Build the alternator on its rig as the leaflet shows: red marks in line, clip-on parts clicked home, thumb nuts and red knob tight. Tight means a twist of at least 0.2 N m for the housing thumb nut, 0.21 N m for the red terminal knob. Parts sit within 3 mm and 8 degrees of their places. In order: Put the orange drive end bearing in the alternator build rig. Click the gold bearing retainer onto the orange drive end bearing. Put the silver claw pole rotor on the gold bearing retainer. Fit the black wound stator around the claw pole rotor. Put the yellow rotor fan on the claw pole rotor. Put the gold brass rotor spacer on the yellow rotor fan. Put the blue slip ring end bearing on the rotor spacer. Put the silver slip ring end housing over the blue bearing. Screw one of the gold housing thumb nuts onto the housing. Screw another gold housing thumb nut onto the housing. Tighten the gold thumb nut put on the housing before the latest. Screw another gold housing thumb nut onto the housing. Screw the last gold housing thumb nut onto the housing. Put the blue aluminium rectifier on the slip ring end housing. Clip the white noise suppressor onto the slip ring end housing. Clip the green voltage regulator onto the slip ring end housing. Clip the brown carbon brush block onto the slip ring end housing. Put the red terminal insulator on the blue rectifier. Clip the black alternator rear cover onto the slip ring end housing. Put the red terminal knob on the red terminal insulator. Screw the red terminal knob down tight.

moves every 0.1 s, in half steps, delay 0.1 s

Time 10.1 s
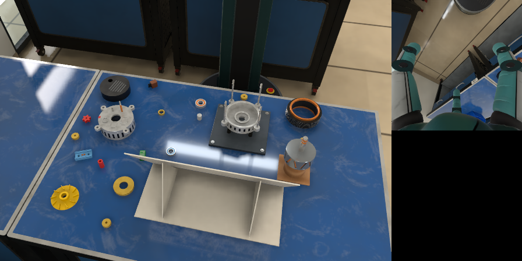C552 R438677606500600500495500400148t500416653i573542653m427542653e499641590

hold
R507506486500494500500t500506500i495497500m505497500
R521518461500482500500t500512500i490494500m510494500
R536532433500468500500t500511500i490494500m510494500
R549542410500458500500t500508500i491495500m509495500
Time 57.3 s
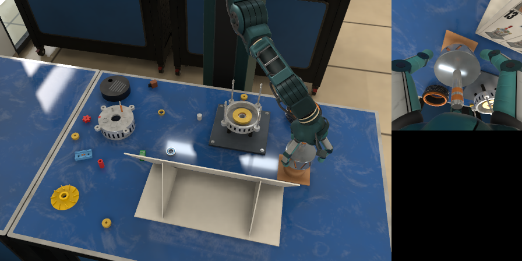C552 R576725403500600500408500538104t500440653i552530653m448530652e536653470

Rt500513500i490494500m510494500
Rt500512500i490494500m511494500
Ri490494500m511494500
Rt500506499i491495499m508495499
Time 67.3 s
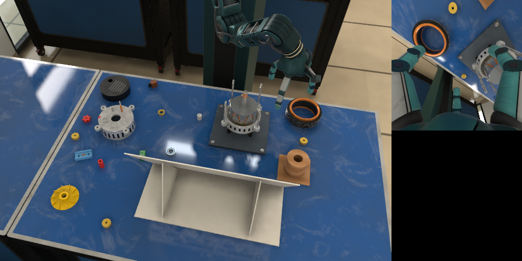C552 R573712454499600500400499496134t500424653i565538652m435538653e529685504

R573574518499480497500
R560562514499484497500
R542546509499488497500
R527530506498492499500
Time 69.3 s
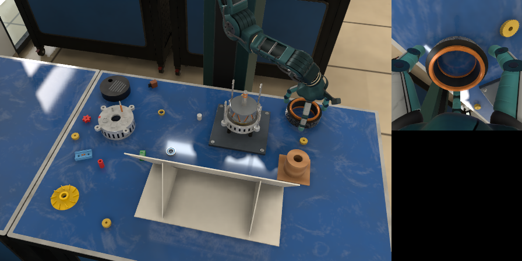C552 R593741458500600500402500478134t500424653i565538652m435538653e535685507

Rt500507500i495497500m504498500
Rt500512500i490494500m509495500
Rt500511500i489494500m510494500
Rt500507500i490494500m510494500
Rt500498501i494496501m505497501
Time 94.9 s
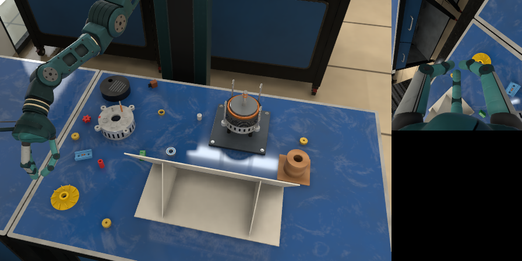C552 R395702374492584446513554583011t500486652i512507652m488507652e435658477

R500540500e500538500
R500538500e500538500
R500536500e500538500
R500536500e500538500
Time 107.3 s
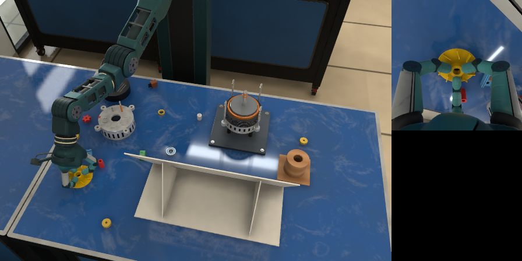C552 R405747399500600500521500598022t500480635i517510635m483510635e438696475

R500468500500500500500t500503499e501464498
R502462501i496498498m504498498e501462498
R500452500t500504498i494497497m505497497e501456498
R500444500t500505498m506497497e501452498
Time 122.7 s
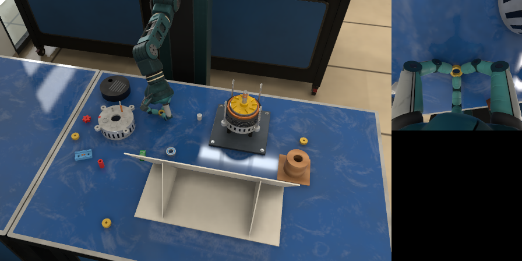C552 R467749465500600500448500585019t500481635i516509635m485508635e473682543

R534428492500490500500
R559424484500482500500
R578422478500478500500
R587422475501474498500
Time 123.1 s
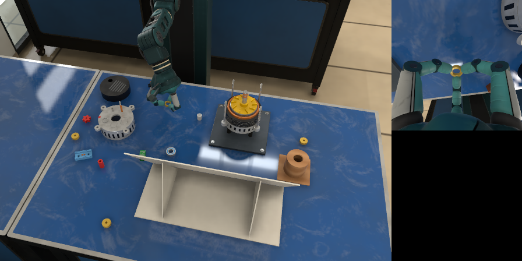C552 R476734463499600499440500580019t500481635i516509635m485508635e473682543

R593424473501472498500
R593424473501474498500
R592424475501474498500
R593424476501474498500
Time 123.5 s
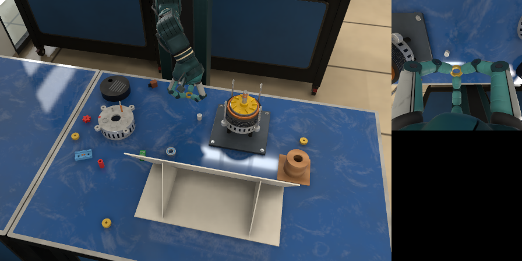C552 R495718457499600500426500567019t500481635i516509635m485508635e475681533

R593424476501472498500
R593424473501472498500
R593426473501472498500
R594432475500474500500
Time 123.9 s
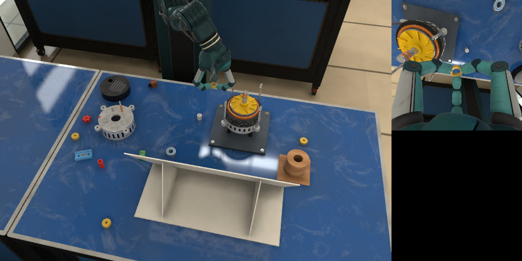C552 R512704452500600500415500553019t500481635i516509635m485508635e481677518

R591452477500474500500
R582476478501476498500
R562510484501482498500
R539534488499488497500
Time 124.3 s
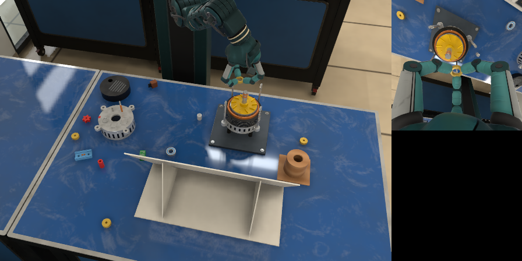C552 R533693446499600501406499534019t500481635i516509635m485508635e492669505

R518542495498494499500
R506536499
R500520500
hold
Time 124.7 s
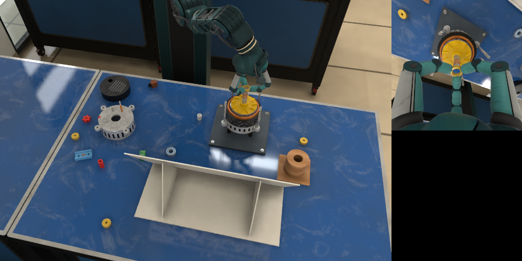C552 R537701445499600500405499530019t500481635i516509635m485508635e494669505

hold
R497502501
R497504501
R497506501
R499506502
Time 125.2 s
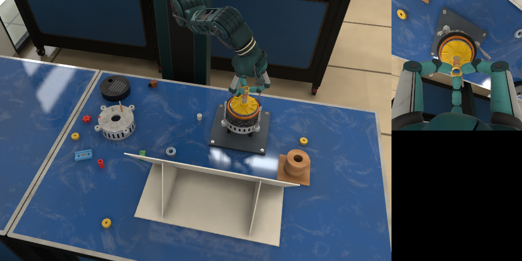C552 R536702445500600500405500531019t500481635i516509635m485508635e493670506

R500508500
R500508500
R500508500
R500508500
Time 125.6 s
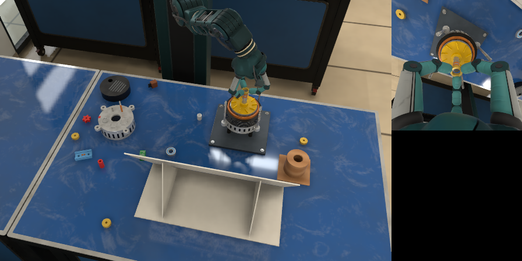C552 R536703445500600500405500531019t500481635i516509635m485508635e493670506

hold
hold
hold
R500512500
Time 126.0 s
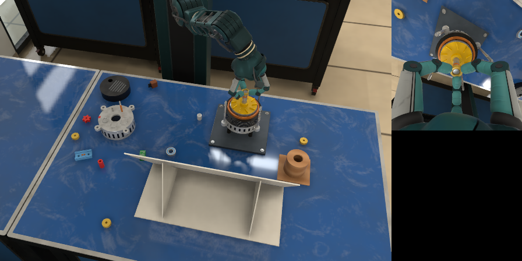C552 R536705445500600500405500531019t500481635i516509635m485508635e493670506

R500524500
R499532502
R500530500
R500532500
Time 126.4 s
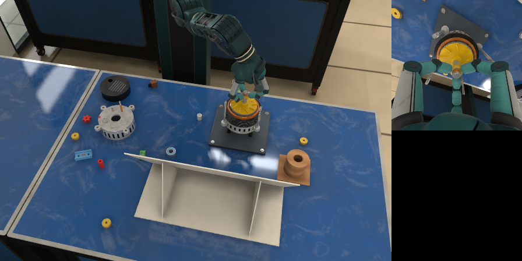C552 R536708445500600500405500531019t500481635i516509635m485508635e492671507

R500530500
R499522502
R500510500
R500504500
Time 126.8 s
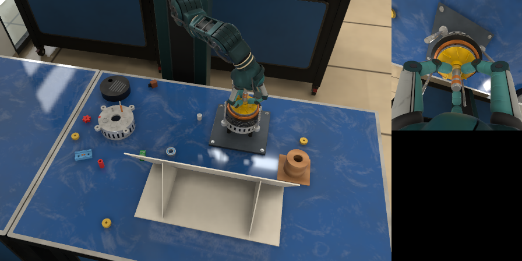C552 R536715445500600500405500531019t500481635i516509635m485508635e492671509

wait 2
Rt500501499i499499499m501499499
Rt500500501i499500500m500500501
Rt500499500i501500500m499500500
Rt500498500i502501500m498501500
Rt500497500i502501500m498501500
Rt500497500i503502500m497502500
Rt500496501i502501500m496502501
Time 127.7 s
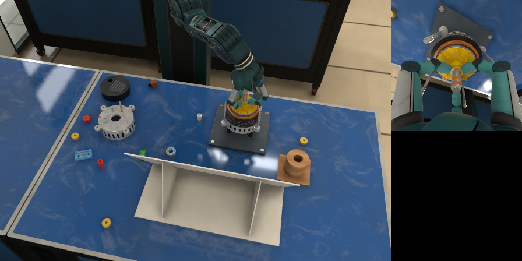C552 R536715445500600500405500531023t500479634i518510635m484509635e491672509

Rm498501501
Rm499501500
Ri501501501m498501501
Rt500500501
hold
Ri501501501
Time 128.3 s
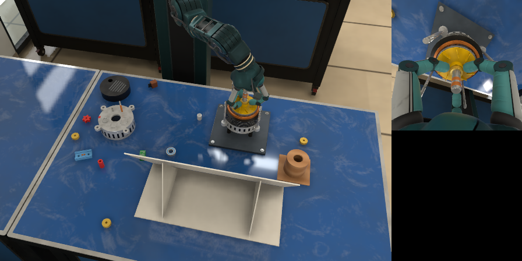C552 R536715445500600500405500531030t500476636i520512636m480512636e491672509

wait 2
R500472500
R498444499t500497500i502501500m497502500
R498420499t500495500i505503500m495503500
R494412498
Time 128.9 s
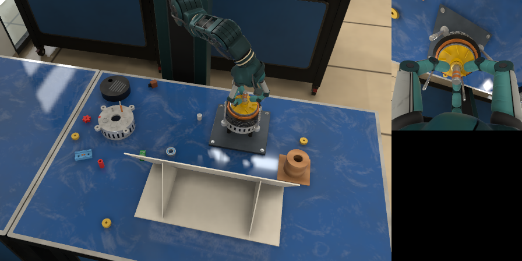C552 R536711445500600500405500531031t500476636i521512637m480512636e492671508

R480426491500506500500
R461454483502510501500
R431486470502516501500
R408514462500522500500
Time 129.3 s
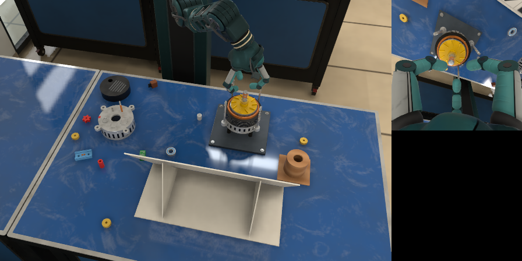C552 R532695444500600499406500534042t500471636i525515637m475515636e492668503

R400540459500526500500
R404556459500524500500
R412574462500522500500
R418584464500520500500
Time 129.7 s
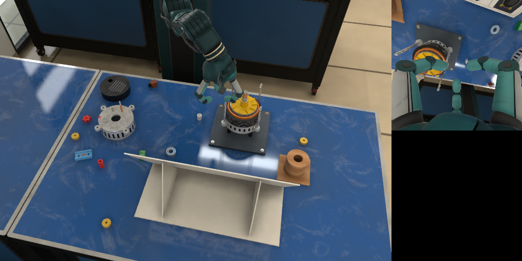C552 R515700436500600500412500548042t500471636i526515637m475515636e483670503

R423588467499520502500
R423590467499520502500
R423590467499518502500
R423586467497518501500
